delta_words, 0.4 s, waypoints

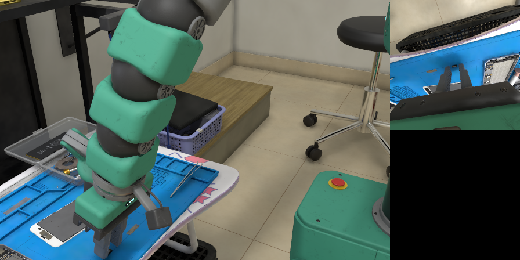R -137 440 477, -23 96 13, -51 -1 -86, 20. Camera 879, -1 46 89, 100 1 0

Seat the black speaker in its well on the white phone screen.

R left 5 down 9 away 4 tipaway 0
